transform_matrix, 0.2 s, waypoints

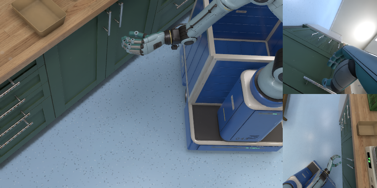R 83 -672 743, -51 -83 -21, 85 -52 -4, 42, tips 18 26 148, 25 86 149, 5 86 149, -15 86 145, -33 89 130. Camera 1119 -796 2189, -46 11 -88, 2 99 11
matrix: 0.075 0.854 -0.514 0.083 0.200 -0.518 -0.832 -0.672 -0.977 -0.041 -0.210 0.743; gripper: 0.042; thumb: 0.018 0.026 0.148; index: 0.025 0.086 0.149; middle: 0.005 0.086 0.149; ring: -0.015 0.086 0.145; little: -0.033 0.089 0.130

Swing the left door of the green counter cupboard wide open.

matrix: 0.066 0.863 -0.500 0.060 0.123 -0.505 -0.855 -0.681 -0.990 -0.005 -0.139 0.729; gripper: 0.043; thumb: 0.018 0.025 0.148
